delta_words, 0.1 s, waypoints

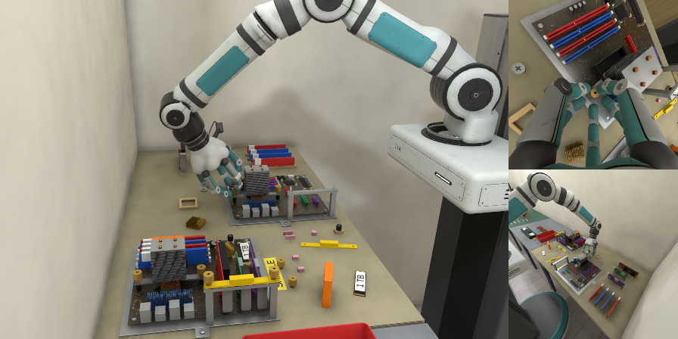R -56 471 1046, 47 85 24, 27 12 -96, 27, tips 0 -21 147, 20 -6 146, 13 18 147, -13 18 147, -20 -7 147. Base. Camera 1332, 0 38 93, 100 -1 0

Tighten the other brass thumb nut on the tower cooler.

R right 4 down 6 away 2 tipnear 23 ccw 41 tipright 12 open 1t500500499i501501500m500500500r500500500l501499500 B500499500
